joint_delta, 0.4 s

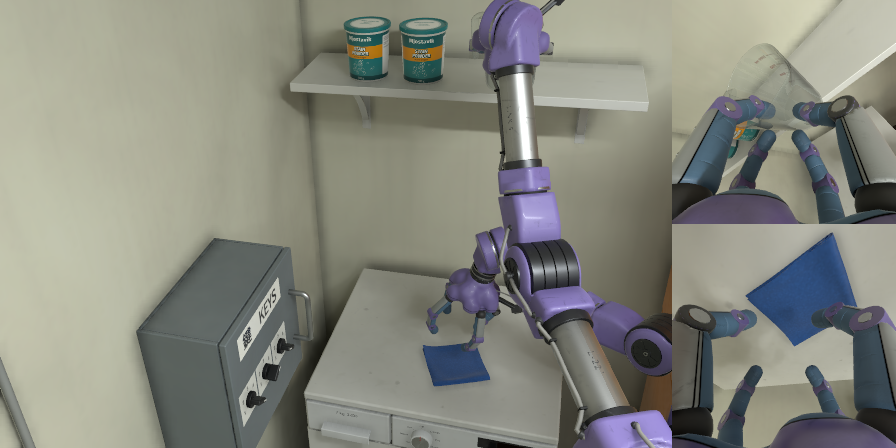R joints 58 -16 41 147 100 83, 818 -22 940, 26 17 -95, 18 96 22, 100, tips 0 -60 179, 60 0 179, 0 60 179, -60 0 179. L joints 102 -17 49 56 -104 112, 775 -94 1639, 68 -59 -42, -66 -75 -2, 39, tips 0 29 179, 29 0 178, 0 -29 179, -29 0 179. Camera -309 838 2087, 77 -37 -51, -46 -88 -6

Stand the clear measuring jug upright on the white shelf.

R500500501500500500501t500500500i500500501m500500501r500500501 L537482363428688370497t500499500i497500500m501502500r500500500
